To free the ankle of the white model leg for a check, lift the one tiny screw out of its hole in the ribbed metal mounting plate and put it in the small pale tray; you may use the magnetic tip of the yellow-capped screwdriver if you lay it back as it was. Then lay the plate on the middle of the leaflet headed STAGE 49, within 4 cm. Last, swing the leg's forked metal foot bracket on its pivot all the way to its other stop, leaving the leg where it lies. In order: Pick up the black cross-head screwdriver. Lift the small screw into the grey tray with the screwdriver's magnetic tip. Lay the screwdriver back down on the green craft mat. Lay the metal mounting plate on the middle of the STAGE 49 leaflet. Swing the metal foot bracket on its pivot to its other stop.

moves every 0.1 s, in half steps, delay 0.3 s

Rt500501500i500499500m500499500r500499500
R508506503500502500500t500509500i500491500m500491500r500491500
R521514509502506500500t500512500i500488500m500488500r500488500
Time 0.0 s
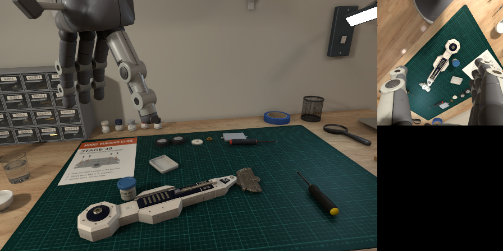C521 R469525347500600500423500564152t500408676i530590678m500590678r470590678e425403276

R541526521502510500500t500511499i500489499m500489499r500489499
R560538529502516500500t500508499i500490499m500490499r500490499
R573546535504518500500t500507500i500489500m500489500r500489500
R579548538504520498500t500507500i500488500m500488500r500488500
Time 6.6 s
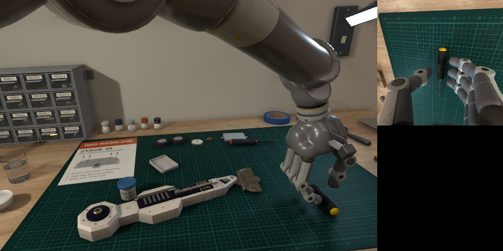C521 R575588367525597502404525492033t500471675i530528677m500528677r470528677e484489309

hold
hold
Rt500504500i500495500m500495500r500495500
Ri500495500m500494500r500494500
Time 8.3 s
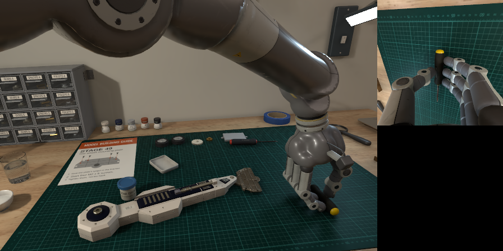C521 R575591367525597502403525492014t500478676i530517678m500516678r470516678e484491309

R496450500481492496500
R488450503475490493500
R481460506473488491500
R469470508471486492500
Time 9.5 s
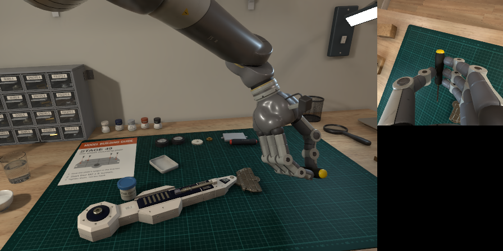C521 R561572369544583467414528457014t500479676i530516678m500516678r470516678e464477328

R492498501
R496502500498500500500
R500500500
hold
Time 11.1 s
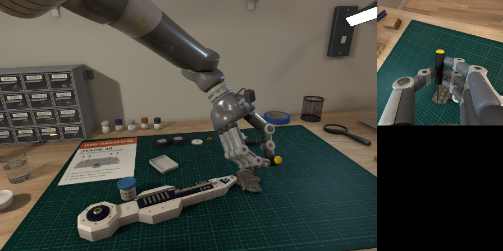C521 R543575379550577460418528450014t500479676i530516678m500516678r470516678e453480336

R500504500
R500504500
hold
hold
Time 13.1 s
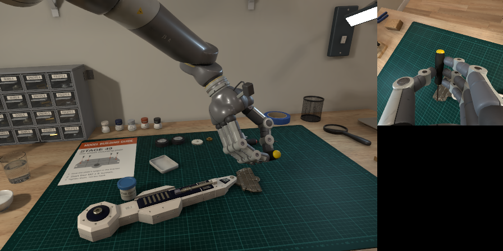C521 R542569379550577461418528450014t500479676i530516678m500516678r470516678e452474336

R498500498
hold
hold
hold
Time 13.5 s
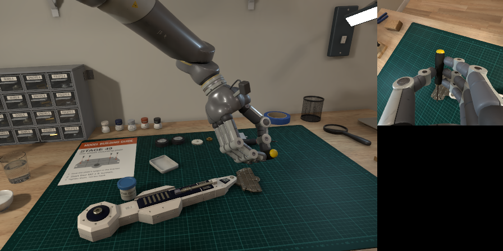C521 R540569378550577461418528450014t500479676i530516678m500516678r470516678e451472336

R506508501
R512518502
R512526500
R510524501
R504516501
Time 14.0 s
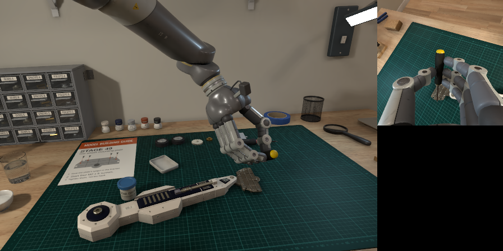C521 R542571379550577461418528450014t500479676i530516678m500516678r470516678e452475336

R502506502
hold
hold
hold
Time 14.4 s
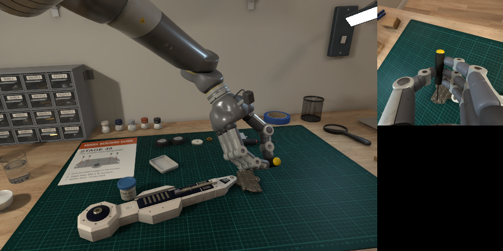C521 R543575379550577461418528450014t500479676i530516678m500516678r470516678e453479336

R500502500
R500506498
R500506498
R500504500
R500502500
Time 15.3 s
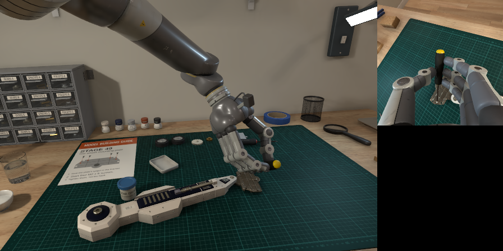C521 R543576379550577461418528450014t500479676i530516678m500516678r470516678e453480336

hold
R500498500
R500496500
R500492500
R500490500
R500488500
R500488498
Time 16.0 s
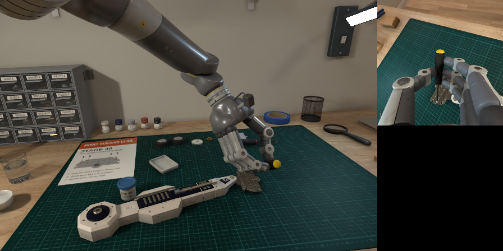C521 R543575379550577461418528450014t500479676i530516678m500516678r470516678e453479336

R500484498
R498482500
R490480503
R480482504
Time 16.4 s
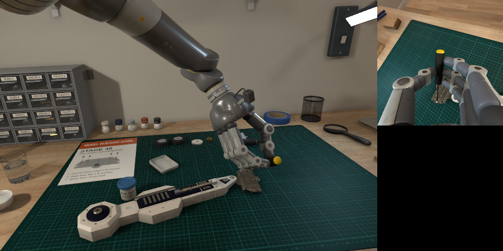C521 R543572379550577461418528450014t500479676i530516678m500516678r470516678e453477336

R471486508
R467492508
R474498505
R490498503
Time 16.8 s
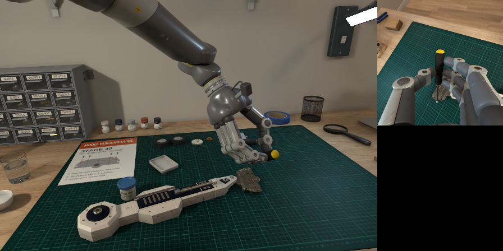C521 R540569379550577461418528450014t500479676i530516678m500516678r470516678e450472336

R500498500
hold
hold
hold
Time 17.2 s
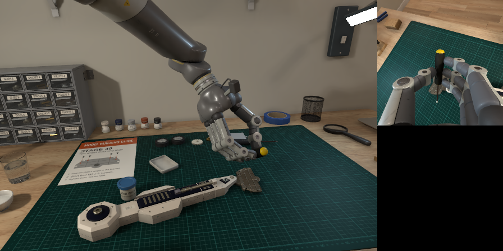C521 R536568381550577461418528450014t500479676i530516678m500516678r470516678e448471337

R482498504
R463494509
R437490516
R418490520
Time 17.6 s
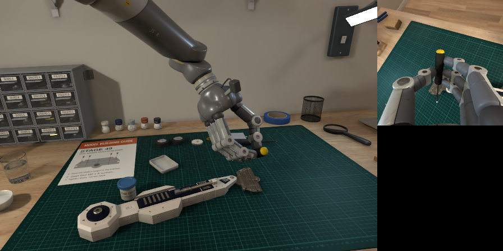C521 R533568381550577461418528450014t500479676i530516678m500516678r470516678e448470337

R408490524
R402494524
R400500525
R400506525
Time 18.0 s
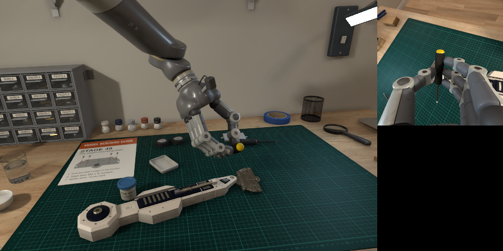C521 R515566386551577461418528450014t500479676i530516678m500516678r470516678e438463339

R404512524
R412514523
R430512517
R449510512
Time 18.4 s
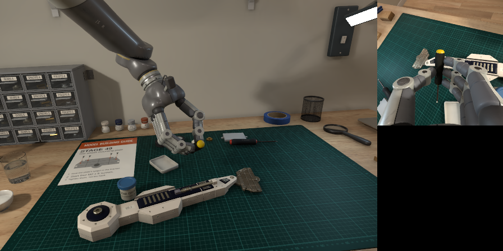C521 R496567390551577461418528450014t500479676i530516678m500516678r470516678e427460341

R472506505
R490502501
R500500500
hold
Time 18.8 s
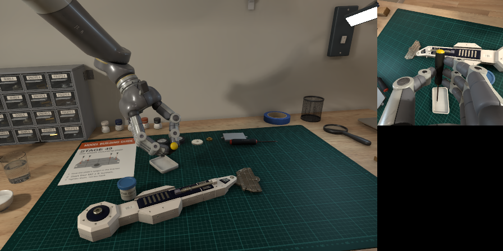C521 R484569393550577461418528450014t500479676i530516678m500516678r470516678e421461343

hold
hold
R500514500
R502528502
R502532502
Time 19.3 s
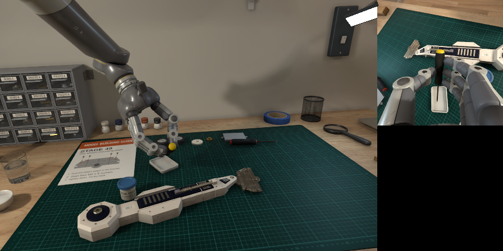C521 R484570393550577461418528450014t500479676i530516678m500516678r470516678e421461343

R502526502
R500518500
R500510500i500490496m500491496r500492497
R501506496
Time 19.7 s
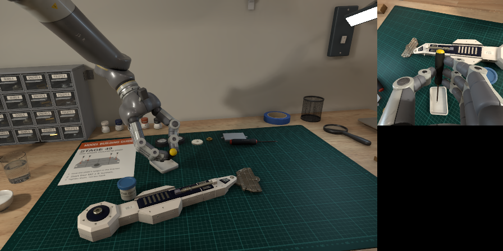C521 R484575393550577460418528450014t500479676i530516678m500516678r470516678e422466344

R501502492
R501500490
R501500490
R503498492
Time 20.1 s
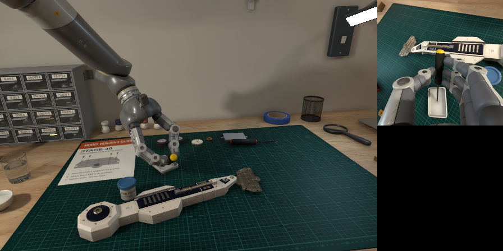C521 R484577393550577461418528450013t500479676i530516678m500515678r470516678e422466344

R501496492
R496486486
R490472483
R481466478
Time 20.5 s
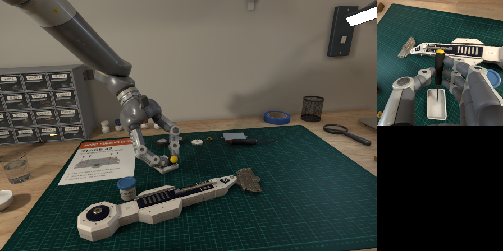C521 R485577391550577461418528450013t500479676i530516678m500515678r470516678e422464344

R479468474
R486480482
R495492491
hold
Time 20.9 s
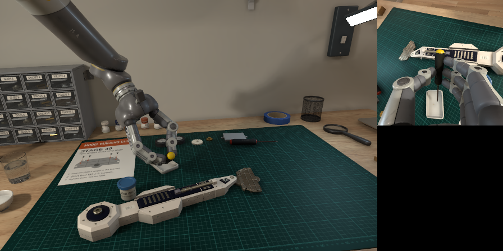C521 R482572387550577461418528450013t500479676i530516678m500515678r470516678e420455341

hold
hold
R518498498502502502500
R537496493506504503500
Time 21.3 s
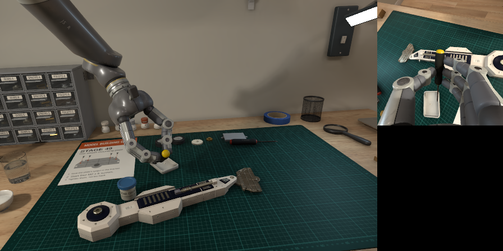C521 R480570385550577461418528450013t500479676i530516678m500515678r470516678e419454340

R565494486511506505500
R582494482515506506500
R596496480517508508500e558488477
R600500479517510508500e563494474
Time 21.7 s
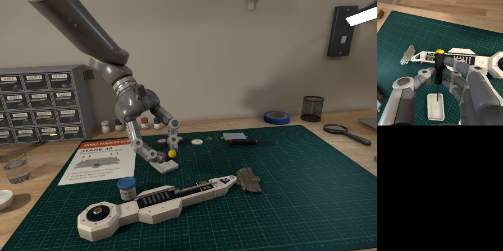C521 R488569383547580463416528453013t500479676i530516678m500515678r470516678e425452338

R600504479517508506500
R600508477517508506500
R600512477517508506500
R600516477517508506500
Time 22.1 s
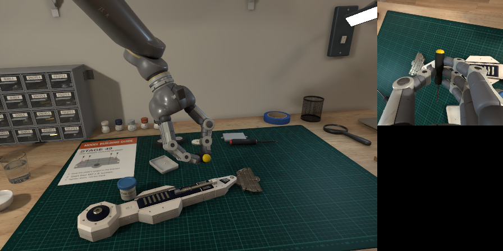C521 R510570379541586470412528463013t500479676i530516678m500515678r470516678e439451333

R600520477517508506500
R600520479517506506500
R598520480517506506500
R598520480519508506500
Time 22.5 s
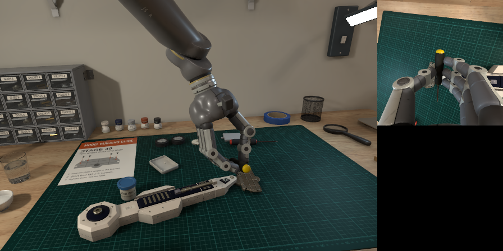C521 R532573375534591478408528472013t500479676i530516678m500515678r470516678e455456327

R598524478519508504500
R598526478519508504500
R596530480521508503500
R590534481521506503500
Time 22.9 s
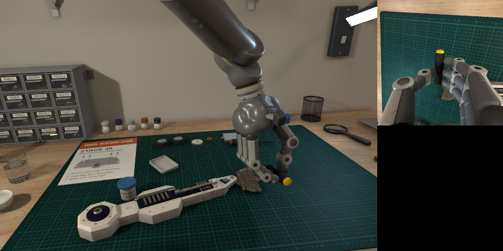C521 R554578371529595488405527482013t500479676i530516678m500515678r470516678e471466319

R565538486517506504500
R541540493512504502500
R518534500
R504524501
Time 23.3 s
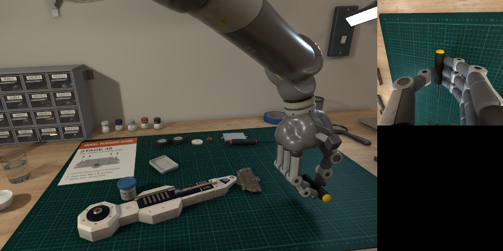C521 R573585367525597499403525491013t500479676i530516678m500515678r470516678e483484310

R500510502
hold
hold
Rt500511496i500493497m500494498r500494498
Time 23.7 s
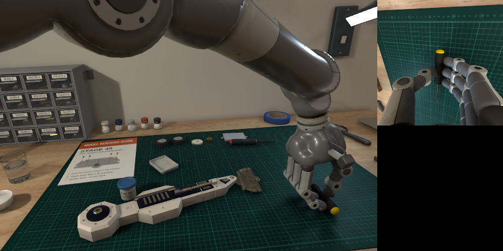C521 R575591367525597502403525492013t500479676i530516678m500515678r470516678e484491309

R500500500t500504499i500498499m500498499r500498499
Rt500499500i500501500m500501500r500501500
Rt500498500i500502500m500502500r500502500
Rt500497500i500503500m500503500r500503500
Rt500496500i500504500m500504500r500504500
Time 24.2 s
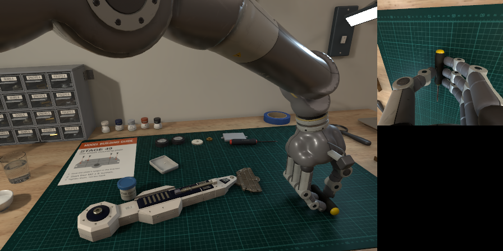C521 R576591367525597502403525492016t500477676i530517678m500517678r470517678e484491309

Rt500494500i500507500m500508500r500508500
Rt500497500
Ri500505500
Rt500500499r500504500
R498500500m500502500
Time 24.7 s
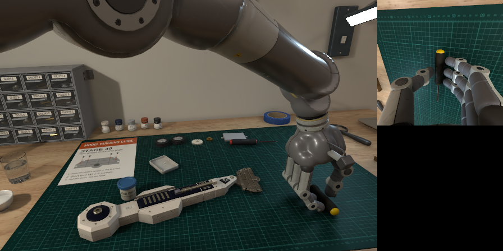C521 R576591367525597502403525492026t500473677i530522678m500522678r470522678e484491309

R498488500i500502500r500503500
R498472502500502500500
R493454507500508500500i500501500r500501500
R483446512500516500500i500499500r500499500
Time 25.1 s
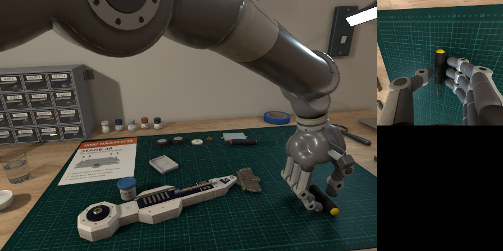C521 R575591367525597502403525492030t500472676i530525678m500525678r470526678e484490309

R476452517500522500500i500499500
R474464517500524500500
R480478515498518500500r500499500
R487486510498512500500
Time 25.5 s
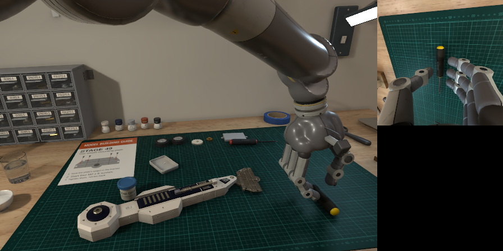C521 R573581369525597500403525500030t500472676i530526678m500526678r470527678e481481311

R494494503
hold
hold
hold
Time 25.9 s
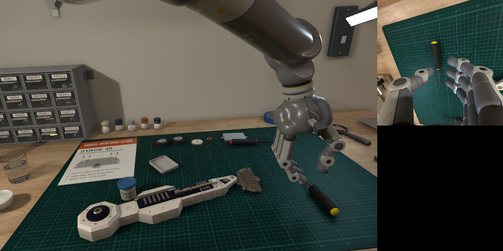C521 R569576371525597497404525512030t500472676i530525678m500526678r470526678e479479314

Rt500497502i500505502m500503501r500505502
Rt500482506i500523504m500518505r500523504
Rt500458506i500563499m500540505r500563499
Rt500443500i500577489m500555500r500577489
Rt500451495i500569480m500543496r500568480
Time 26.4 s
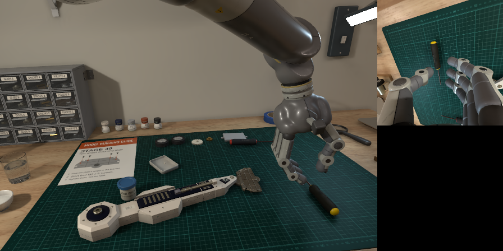C521 R569576371525597497404525512039t500468678i530532680m500530680r470532680e479479314

Ri500543478m500529494r500543478
Rt500485495i500521485
Rt500493497i500511491r500512491
hold
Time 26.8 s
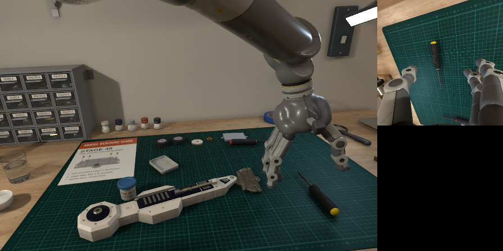C521 R569576371525597497404525512146t500414678i530614666m500584680r470613666e479479314

R498500502500504500500t500506499m500492500
R495500505502508502500t500512500m500488500
R489500507502516504500t500512500m500489500
R483498510503524506500t500510499m500490499
